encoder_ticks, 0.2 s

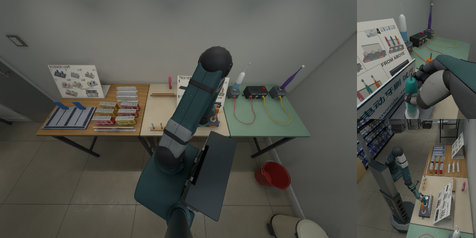R joints 99 40 140 -50 54, 20 -463 170, 42 -47 -78, -76 -65 -1, 21, tips 16 26 124, 24 62 126, 7 62 125. Torso joints 777. Base. Head -64 57. Camera -29 111 895, 24 -48 -84, -90 -44 0
3179,2498,3638,1475,2665,21,16,26,124,24,62,126,7,62,125,777,0,0,2048,1322,2701

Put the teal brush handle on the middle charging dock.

3177,2480,3628,1528,2623,6,17,36,122,23,57,125,6,56,123,777,0,0,2048,1322,2701
